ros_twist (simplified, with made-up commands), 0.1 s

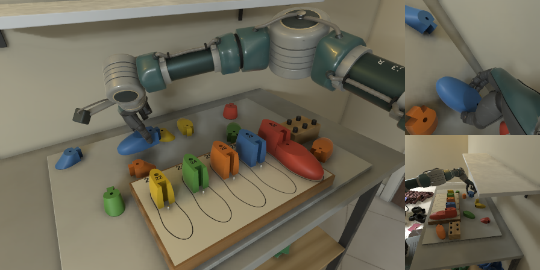R 687 -32 876, -8 -33 -94, 99 -15 -3, 46, tips 15 16 124, 24 78 125, 6 75 125, -10 43 56, -22 42 51. Base. Camera 167 221 1226, 63 -56 -54, -67 -74 -1

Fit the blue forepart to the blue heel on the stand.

twist: {linear: {x: -0.176, y: -0.094, z: 0.107}, angular: {x: 0.05, y: 0.10, z: 0.97}}
gripper: {position: 0.031}
thumb: {thumb_x: 0.000, thumb_y: 0.000, thumb_z: 0.000}
index: {index_x: 0.000, index_y: 0.000, index_z: 0.000}
middle: {middle_x: 0.000, middle_y: 0.000, middle_z: 0.000}
ring: {ring_x: 0.000, ring_y: 0.000, ring_z: 0.000}
little: {little_x: 0.000, little_y: 0.000, little_z: 0.000}
cmd_vel: {linear: {x: 0.000, y: 0.000}, angular: {z: 0.00}}
